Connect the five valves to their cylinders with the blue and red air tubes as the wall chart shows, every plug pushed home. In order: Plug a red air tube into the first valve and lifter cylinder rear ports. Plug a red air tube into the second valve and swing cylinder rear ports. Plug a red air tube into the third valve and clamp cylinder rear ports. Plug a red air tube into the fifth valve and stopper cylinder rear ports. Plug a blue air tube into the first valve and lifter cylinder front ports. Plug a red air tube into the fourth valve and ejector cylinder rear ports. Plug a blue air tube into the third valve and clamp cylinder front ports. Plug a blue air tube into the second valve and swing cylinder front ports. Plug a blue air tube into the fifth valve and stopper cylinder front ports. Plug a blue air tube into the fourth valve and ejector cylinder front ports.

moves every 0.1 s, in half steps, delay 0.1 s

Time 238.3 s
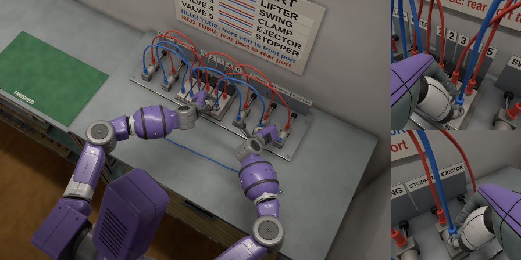C564 R553847424483575564597501524001t512536625i515559627m507546562r490543556e546802313 L512846449566574514525496403001t513464624i516441626m507454563r490457555e415806395

hold
hold
hold
R500508500t503518494i503481493 L501508501t504485495i502516494
R499514501t503519494 L501514501t504484495i502517494
R499520501t503521493i504479492 L503520500t504482493i503518493
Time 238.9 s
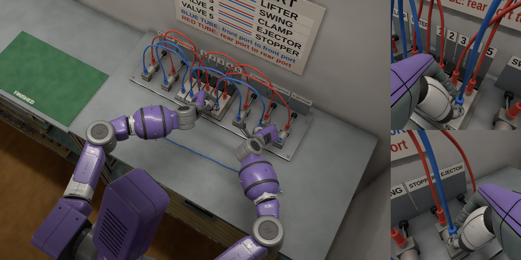C564 R553847424483575564597501524001t512536625i515559627m507546562r490543556e546802313 L512847449566574514525496403001t513464624i516441626m507454563r490457555e415806395

R499524501t504524491i505476490 L503524500t503478492i504521492
R500526500t504527489i505472488 L501526499t503475490i504524490
R501528501t504530486i505469485 L501526501t503473488i504528487
R500528503t505533484i507466483 L503524503t503470486i502531484
R500520503t505536482i507464480 Lt504468484i504534482
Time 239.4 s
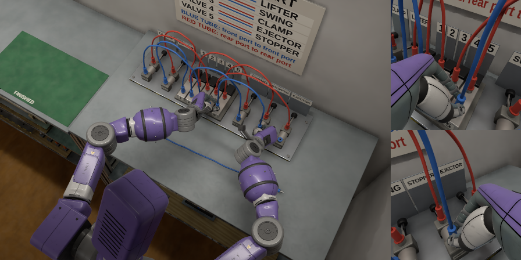C564 R553850424484575565597500524000t513537625i516559627m507546562r490543556e546804313 L512849449567573514525496403000t515463624i518441626m507454563r490457555e415808395

R500506503t505535483 L501506501
R500496503 L501494501
R499494501i507464481 L501494501
hold
R500496500 Lt506471486i506530485
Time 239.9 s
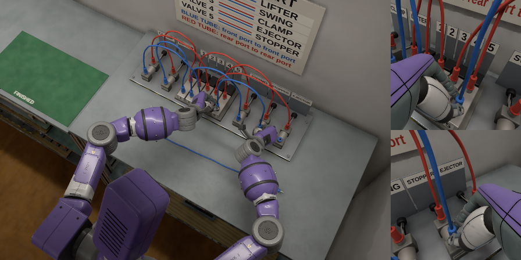C564 R553850424483575564597501524000t512537625i516558627m507546562r490543556e546804313 L512849449566574513525496403000t513463624i516441626m507454563r490457555e415808395

L500496500t505477491i504524490m499500499
Rt504527488i505472487 Lt504483494i503518493m500500499
Rt502510497i502490497 Lt501494498i501506498m500500499
Rt500499500i500501500 Lt500501500i501500500m500500501
Rt500499500i499501500 Li500499500m500500501
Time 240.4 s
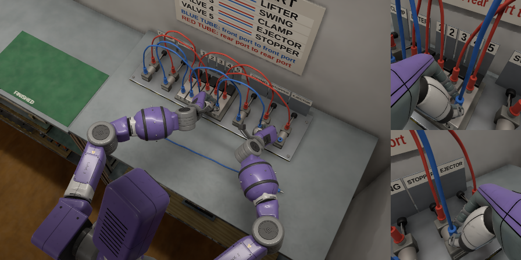C564 R553849424483575564597501524002t512536625i516560627m507546562r490543556e546804313 L512849449566574513525496403002t512464624i516440626m507454562r490457555e415808395

Rt500498500i499501500 Lt500501500i500499500
Rt501498500i500502500 Lt501501500i500498500
Rt501495500i499505499m500500502r500499502 Lt501506499i499495499m500501502r500501502
Rt502493499i499506498m500497504r500499505 Lt502506500m500500502r500501505
Rt502495500i499504499m500497506r500499505 Lt502505500i499497499m500501504r500501505
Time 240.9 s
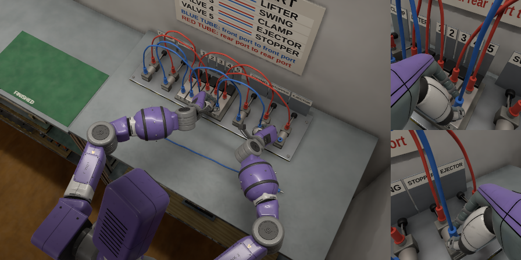C564 R553849424483575564597501524008t512532625i515563626m507545563r490542557e546804313 L512849449566574513525496403007t513468624i516436626m507455564r490457556e415807395

Rt502498500i500501500m500499505r500499505 Lm499501507r500501505
R500500497t502500500i500499500m500500504r500499505 L497500500t501500500i500501500m499501505r500501505
R503494486r500499505 L483492497r500501505
R508486473m500500502e517484472 L468482492m500500502r500501504
R512474458499498499500m500500502 L449468488501502504500m500500502e448476509
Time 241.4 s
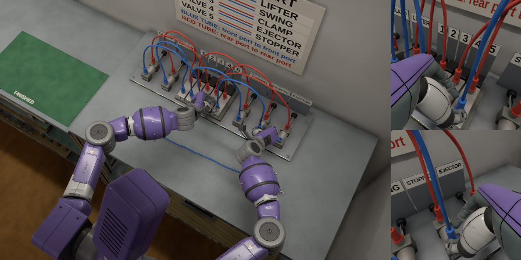C564 R554848422484575564597501524011t515528624i515565626m507543570r490541565e547803312 L510848449566574514525496403011t514471624i515434625m506456570r490459565e414807396

R514466448494496494500m500500502 L435460485501504510500m500500502e438466507
R514462445479488484500m500500502 L428460483502510526500m500500502e439456503
R512466446465480473500m499500502 L428472483505518543500m500500502e459454501
R511478448458476468500m499500502 L430486485506522552500m500500502e470454498
R514490445455474465500 L427496485506524558500
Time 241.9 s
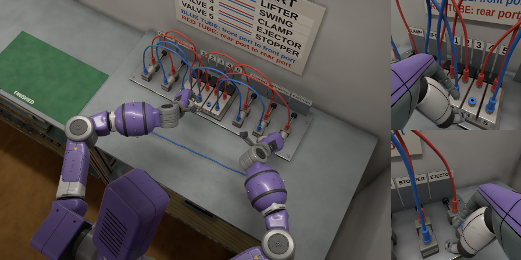C564 R557840409489587549594492534010t515528624i515565626m506543572r490540566e552795303 L493840445550586511516504401010t515471624i515435625m506457573r490459566e400799397

R514500442457474467500m500501502 L428504483506524558500
R514504442457474467500 L428508483506524555500
R514510442457474467500 L428512483506522555500
R514514442457474464500e500478489 L428512483506522555500
R512514444458476465500e499476490 L430512482506522555500
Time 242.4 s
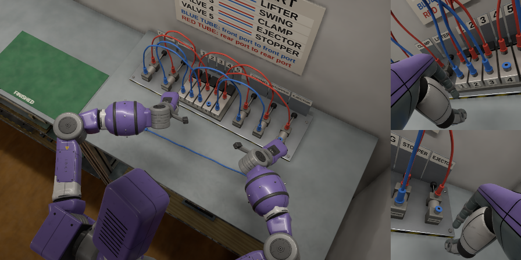C564 R561842392511599512579484560011t515528624i515565626m506544574r490540566e553788298 L472842440505599512491512401010t515471624i515435625m506457574r490459566e393791396

R511516442457476467500e497478494 L428514483506522555500
R509520444457474467500e499484493 L428516483508522554500
R511524442455474465500e500492494 L427518482506522555500
R509530446458476465500e499494499 L430524482506520555500
R508540451458476468500 L435534482506520552500
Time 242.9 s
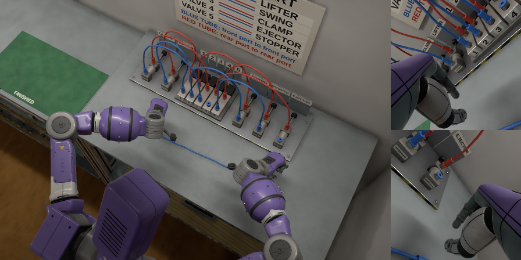C564 R565846376542589481558490581011t515528624i515565626m506544574r490540566e553783296 L451846436461590522466508406010t515471624i515435625m506457574r490459566e388787395

R506544463467480474500 L448544486505518543500e497502500
R505544476476486481500e506530506 L462548489504512530500
R502544487487492490500 L479548495503506517500
R503536494 L493542498
R500522500 L499526499
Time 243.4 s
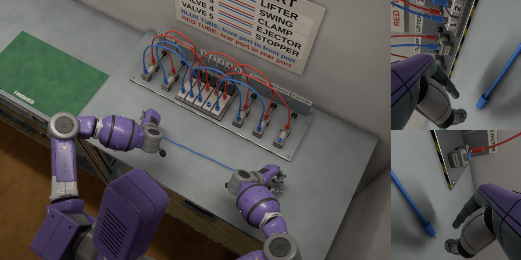C564 R567857368560574470545500589011t515528624i515565626m506544574r490540566e553787297 L440856434441574531454500411010t515471624i515435625m506457574r490459566e388788395

hold
L500500500
hold
R499504499 L500504500
R493522501503500494500 L501522499507500502500
R487542504504498487500 L503540497511502503500
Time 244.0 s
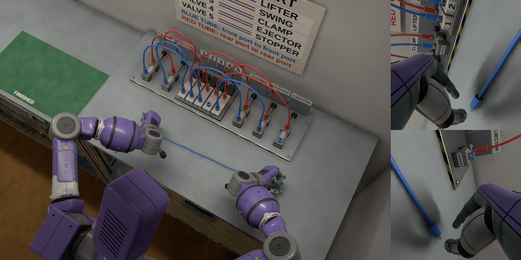C564 R567859368559575470546500589011t515528624i515565626m506544574r490540566e553789298 L440859434441574531455500411010t515471624i515435625m506457574r490459566e389790395

R491548506504498487500e498546518 L501548499511502503500e513520504
R496540504504500493500 L500540500510500502500e515526505
R500524500 L501524499e508516503
R499510499501500499500
Rt504500501i500499500 Lt504501501
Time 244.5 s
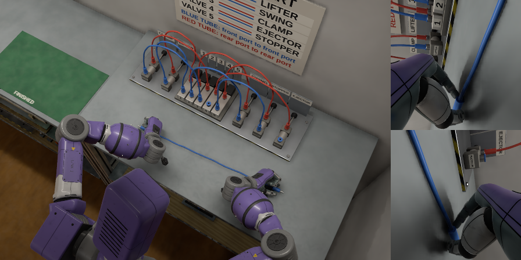C564 R566867369565571473545493589010t511529624i515566626m506544574r490540566e553797301 L440867433439570537454507411010t511470623i515435625m506457574r490459566e393796397

Rt505500501 Lt505501501
Rt505501501i500496500 Lt505499501i500503500
Rt504504501i501494500 Lt504496501i501505500
Rt504505500i501493499
Rt504506500i501492499 Lt504495500i501506500
Rt504507499i501492499 Lt504493500i501507500
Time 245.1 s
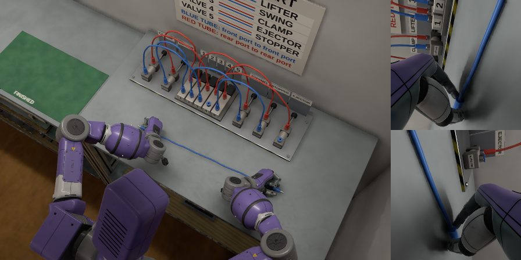C564 R565867369566570473545492589008t511531625i515564626m506544574r490540566e553797302 L440867433439570537454507411008t511469625i515436626m506457574r490459566e393796397

Rt504506500 Lt504493500i501507500
Rt503505500i501492499 Lt503494500i501509499
Rt503504499i501491498 Lt503498499i501507498
Rt504513495i503482493m500500497r500500498 Lt504489496i503515495m500500499r500500499
Rt505521491i505474489r500500497 Lt505481493i504523491m500500497r500500497
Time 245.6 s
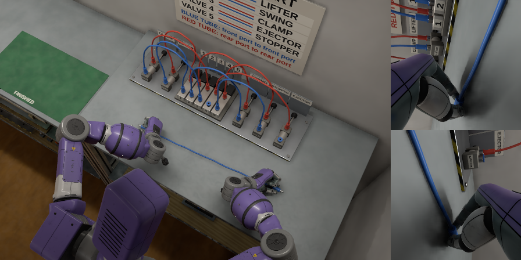C564 R565867369566570473545492589002t512536625i515561627m506544574r490540566e553797301 L441867434440570538454508412002t512465625i515439627m506457574r490459566e393796397

R501508496t505523490i505473488m500500497 L497508500t505475490i505528488
R500498497499500504500m500500497r500500497 L499498499494500497500m500500497r500500497
R499486499500502508500m500500497r500500497 L500486497494498494500i505528488m500500497r500500497
R499476501505506514500m500500497 L501476499493494487500m500500497
R497466503508512517500t504516495i503481493m500500497r500501497 L503466500492488483500t504483494i503521492m500500497r500500497
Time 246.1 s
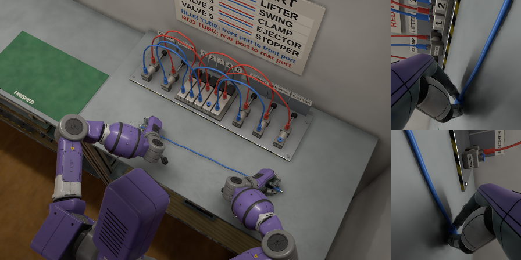C564 R566866369564572473545493589000t513537624i516559626m506544570r490541562e553796300 L441866434441572536454507411000t513463624i517441626m506456570r490459562e392795396

R499464501511518520500t503510497i501487495m500500497 L501462501490482479500t504489497i501514495m500500497r500500497
R501462501514524523500m500500497r500501497 L500462503491478476500m500500497
R503462503517524523500m500500497r500501497 L500462503489478474500m500500497r500499497e477484494
R501458501518520524500i502488496m500500497 L499460501489480472500t504487496m500500497
R501458499519510526500 L499458501491488467500
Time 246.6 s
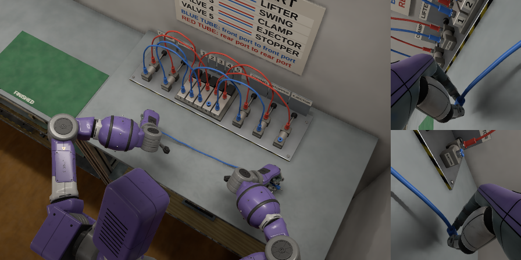C564 R565857370545585473561493579001t513535624i516558626m506544566r490542557e554793296 L441857433452585521470507405001t513465625i516442626m506456565r490459558e386792395

R501460499522504529500 L499460501491494464500i502513496m500499498r500499499
R500460500522502529500m500501499r500501500 L503460503491498464500
R501460501524500530500 L507460504491500464500
R501464504524500530500 L511464509491502464500
R504466507525500529500 L515468510489500463500
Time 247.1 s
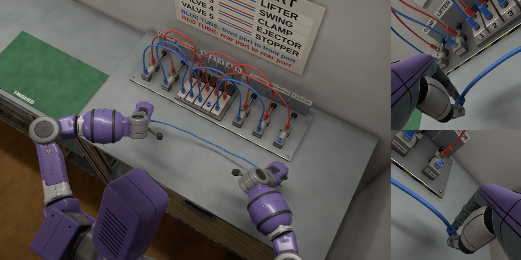C564 R564847370521597488566494575001t513535624i516559626m506545563r490543556e557791285 L443847433479597511478506403001t514465625i516441626m506455563r490458556e373790392

R504470510525500529500 L520472512489500463500e471498487
R504474513524500530500e503500469 L524474513491500464500
R501476516524500530500 L532474513492500463500
R500476520525500529500 L539476509491500462500
R494482523524500530500 L549482505489502463500
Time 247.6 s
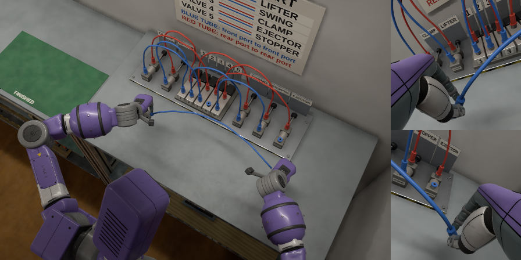C564 R564840374495599510567496574001t513535624i516559626m506545563r490543556e559792276 L450840436511599502479504402001t514465625i516441626m506455563r490458556e367791389

R490484527522502529500 L558484500491502464500t502484494i503516494r500499500
R481486532524502527500 L572486491491504464500t501487495i502513495
R477488534524502527500 L582488484491504464500t501486495i502515495
R471492533522502526500 L589492477491504467500t501487496i501513496e538506516
R471494533521504524500t503512496 L588496473491504470500t502484495i502515495e538504516
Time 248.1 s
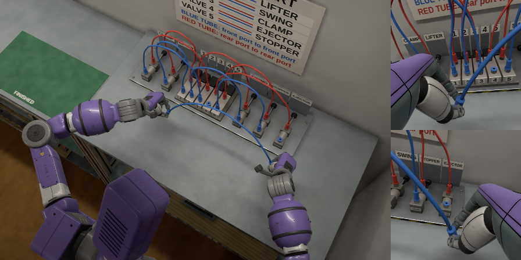C564 R559835382471591530569498572001t513535624i516559626m506545563r490543556e559795274 L468835435541591493478502403001t513465624i516442626m506455563r490457556e370794391

R467496535519502523500 L590496469492504472500t502486496i502513495
R465498533518502522500 L587498469492504472500t503484495i503516494
R466498531519502520500 L583498467493504473500t502487496i502513495
R468500528518502519500e500510508 L577500467493504476500t503485495i503514495
R477500522513502513500 L561498477495504483500t502487496i502513496
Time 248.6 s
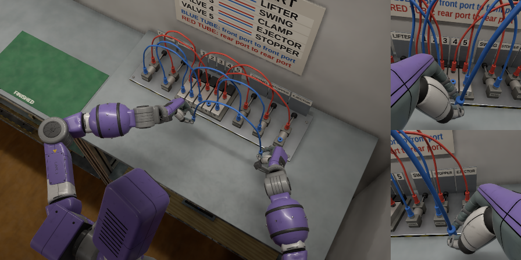C564 R550834392455577546571500570001t513535624i516559626m506545563r490543556e559799277 L491834426562577484475500403001t513465624i516442626m506455563r490457556e381797395

R484498518507502507500 L543498487496504490500e531504506
R491498511 L521498496e513496502
Lt503487496
hold
hold
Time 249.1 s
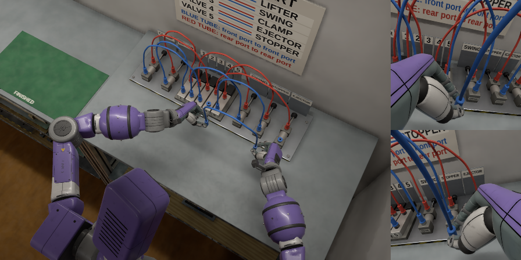C564 R546833396451571551572500570001t513535624i516559626m506545563r490543556e559799279 L501833423568571480472500404001t512465624i516441626m506455563r490457556e387798396

L500500500
hold
hold
hold
hold
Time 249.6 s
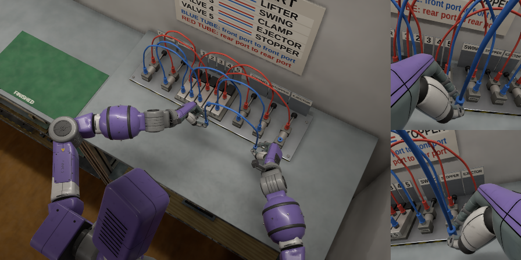C564 R546833396451571551572500570001t513535624i516559626m506545563r490543556e559799279 L501833423568571480472500404001t513465624i516441626m506455563r490457556e387799396

hold
hold
hold
hold
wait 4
R506502500500504500500 L499502504500494500500
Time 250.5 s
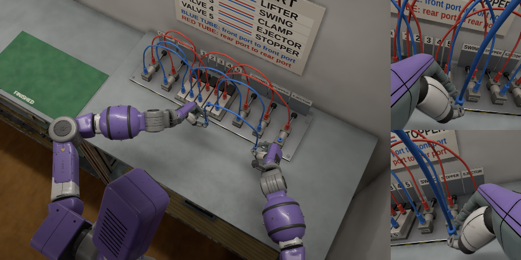C564 R546833396451571551572500570001t513535624i516559626m506545563r490543556e559799279 L501833423568571480472500404001t513465624i516441626m506455563r490457556e387799396

R513504502499506501500 L496504510500486500500
R518504505499510501500 L495504515500478500500
R524506505497512500500 L494506520499470501500
R527508505499514499500 L493508524497466500500
R528508506499514499500 L491508525497464500500
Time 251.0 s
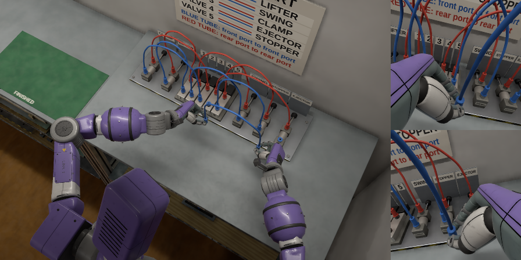C564 R550834396454571553576501565001t513535624i516559626m506545563r490543556e559799279 L500834426570571490486499401001t513465624i516441626m506455563r490457556e388800396

R530508508497516500500 L492506527499464501500e525500503
R530508508497516500500 L494506525499464501500t503485495i502514495e531498503
R528508506497514500500 L494508525499464501500t503483494i503517494e530498502
R528506506499514499500 L494508525499464501500t503487496i502513496
R528510509497516500500 L497508528499462501500
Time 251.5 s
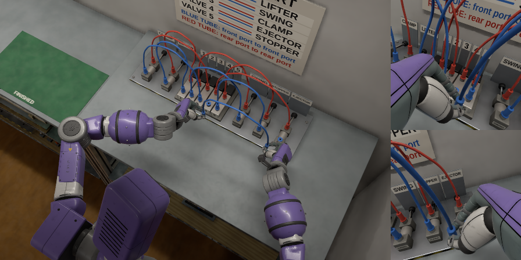C564 R558836398461572557584502554001t513535624i516559626m506545563r490543556e559800282 L498836434569571511518497402001t513464624i516442626m506455563r490457556e395801397

R528510512497516500500 L501510527499462501500t503486496i501514495
R527508516500516500500 L504508527499464501500t503483494i502517493
R525508517500516500500 L505508526499464501500t503487496i502513495
R521508519497516500500 L508508526499464501500e561498494
R519508520497514500500 L511508526499464501500t503484495i502515495e564496491
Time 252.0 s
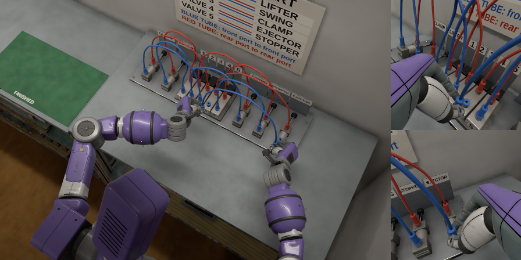C564 R565838402469573561591503542001t513535624i516559626m506545563r490543556e558801286 L498838442562572531549496413001t513465624i516442626m506455563r490457556e407802397

R518510524497514500500 L514508526499464501500t503485495i502514495
R517510526497516500500 L518508524499464501500t503487496i502513496
R514508526499516499500 L519508523499464501500t503485495i503516495
R514510526499514499500 L518510522499464501500t503486495i502514495
R514510523499512499500 L517512520499474501500t503483494i502517494
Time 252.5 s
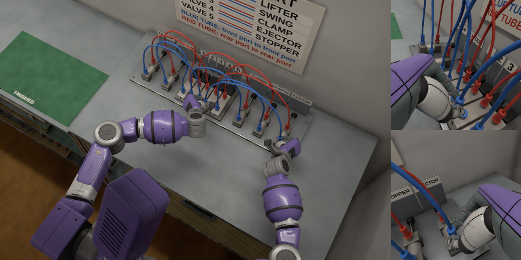C564 R570841408478574563595504529001t513535624i516559626m506545563r490543556e556802294 L501840449548573548574495433001t513464624i516441626m506455563r490457556e425803393

R512512521 L514512520500484500500t504481493i503519492
R508514514500504500500e493500518 L508512514t503483494i502517494
R506512509 L504512507t503487496i502513496
R503506503 L501508501i501512496
hold
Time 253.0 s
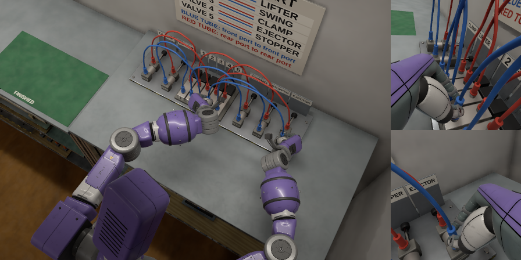C564 R573844412482575564597504524001t513535624i516559626m506545563r490543556e553803300 L504843453541574554583495444001t512464624i516441626m506455563r490457556e436805388

hold
Rt502513496i501489496
hold
R500502500501500501500 L499502501
R499506501504500501500 L499506501499498499500
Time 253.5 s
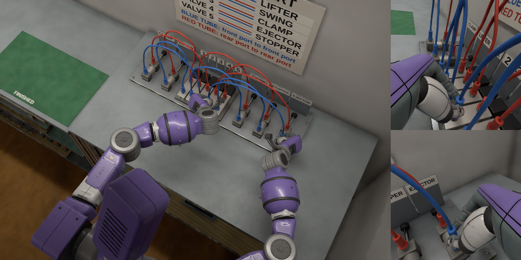C564 R573844413482575564597504524001t513535624i516559626m506545563r490543556e553803301 L504844453541574554583495444001t512464624i516441626m506455563r490457556e436805388

R497510500504500501500 L499510501
R499508499504500501500 L503508500500500497500
R500508500 L500508500
R501508501 L500508500
R500508500 L500508500
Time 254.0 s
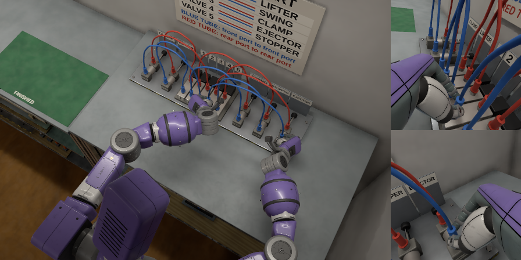C564 R573846413481573566597504524001t513535624i516559626m506545563r490543556e554805300 L504846453542573554583493444001t512464624i516441626m506455563r490457556e435806388

R500506500
L500504500
hold
L500502500
Rt502513496i502488496 Lt503483494i502516494
